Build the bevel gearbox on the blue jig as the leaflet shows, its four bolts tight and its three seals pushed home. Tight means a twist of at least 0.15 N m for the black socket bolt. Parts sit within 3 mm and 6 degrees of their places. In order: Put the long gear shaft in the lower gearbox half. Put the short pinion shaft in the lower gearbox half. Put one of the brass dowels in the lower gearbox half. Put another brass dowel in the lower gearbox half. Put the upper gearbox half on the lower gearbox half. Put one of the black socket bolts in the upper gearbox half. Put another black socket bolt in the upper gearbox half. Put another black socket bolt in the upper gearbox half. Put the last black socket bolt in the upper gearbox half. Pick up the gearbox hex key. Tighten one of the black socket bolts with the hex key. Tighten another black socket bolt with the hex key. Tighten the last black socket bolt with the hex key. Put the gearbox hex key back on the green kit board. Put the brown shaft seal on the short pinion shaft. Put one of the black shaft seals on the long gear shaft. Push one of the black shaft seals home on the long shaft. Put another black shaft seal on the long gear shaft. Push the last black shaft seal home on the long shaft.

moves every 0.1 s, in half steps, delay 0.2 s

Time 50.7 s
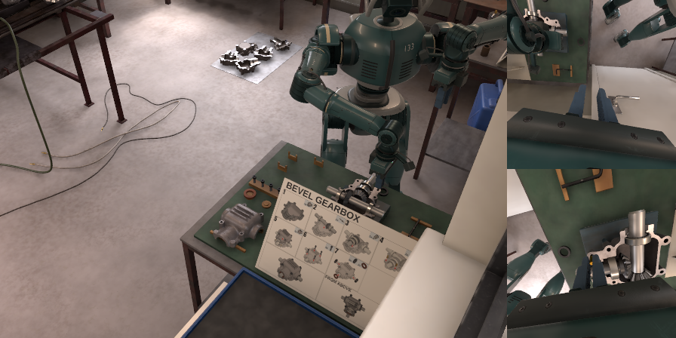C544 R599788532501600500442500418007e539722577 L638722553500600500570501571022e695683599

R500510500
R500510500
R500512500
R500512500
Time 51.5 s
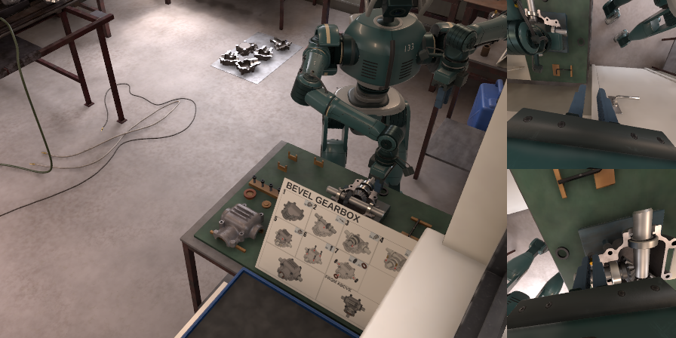C544 R599793532500600501442501418007e540724576 L638722553500600500570501571022e695683599

hold
R500500498
hold
hold
hold
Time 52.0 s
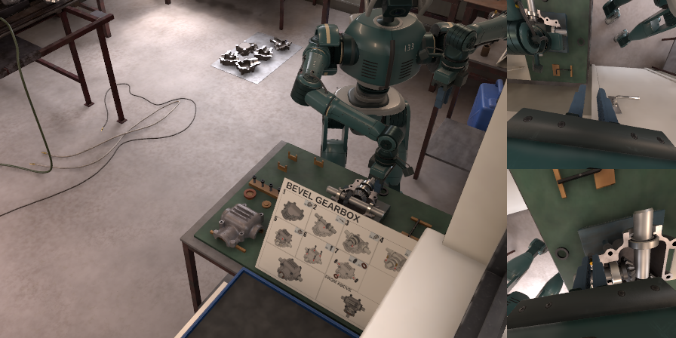C544 R599793532500600501442501419007e540725576 L638722553500600500570501571022e695683599

R500500500498500500510
R500500500500500500509
R500500500500500500500
hold
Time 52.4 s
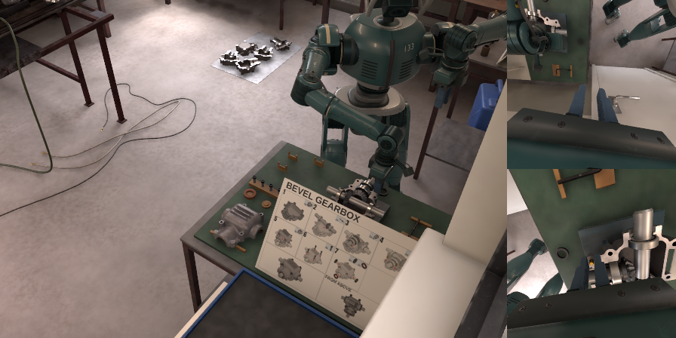C544 R599793532500600501442500418015e540725576 L638722553500600500570501571022e695683599

hold
hold
R500490500
R500476500
R500460502
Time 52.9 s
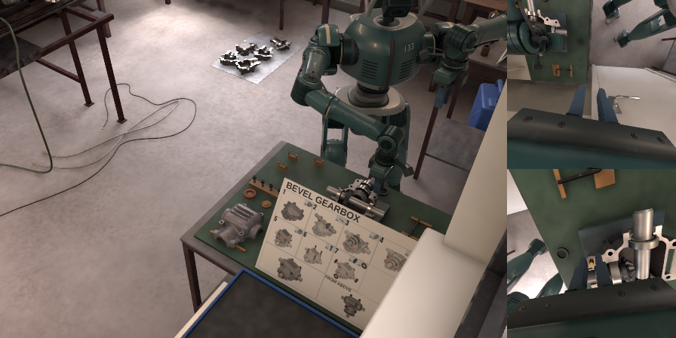C544 R599793532500600501442501418016e540725576 L638722553500600500570501571022e695683599

R493452503500500500505
R462454505
R427464510
R404480514
